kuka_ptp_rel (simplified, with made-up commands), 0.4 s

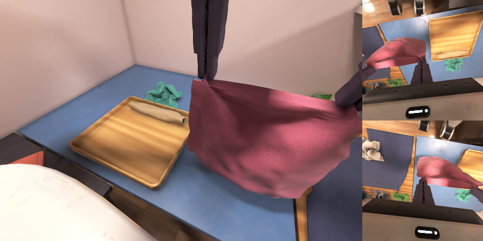R joints 134 22 -84 95 119 -102 71, 383 -52 298, 26 3 -97, -13 99 0, 2. L joints 154 33 -106 104 131 -95 73, 360 131 298, 26 3 -97, -12 99 0, 2. Torso joints 202. Base. Head 32 42. Camera 141 44 398, 63 39 -67, 53 -85 0

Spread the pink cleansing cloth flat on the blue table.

R: GRIP(3.6)
L: GRIP(3.6)
